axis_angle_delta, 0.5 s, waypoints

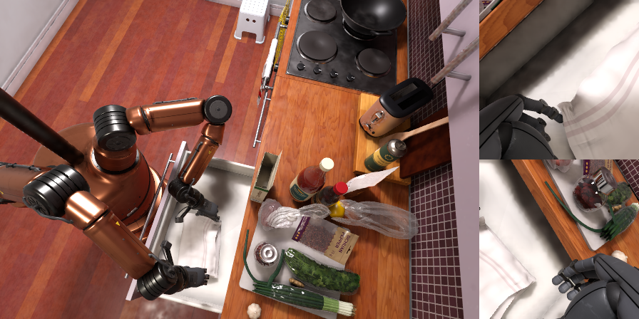R 514 165 924, -15 -21 -97, 55 80 -25, 45, tips 13 11 105, 18 68 105, 4 68 105, -11 68 102. L 361 301 754, 8 -15 -98, -65 -76 6, 49, tips 9 7 104, 17 -73 105, 5 -37 58, -9 -35 52. Camera 549 261 1833, -29 24 -93, 52 85 6

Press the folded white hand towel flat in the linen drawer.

right gripper: 4.5; thumb: 0.0 0.0 0.0; index: 0.0 0.0 0.1; middle: 0.0 0.0 0.0
left position: 0.3 -0.4 0.0; gripper: 4.9; thumb: 0.0 -0.1 0.0; index: -0.1 0.0 0.0; middle: 0.0 0.0 0.0; ring: 0.0 0.1 -0.1
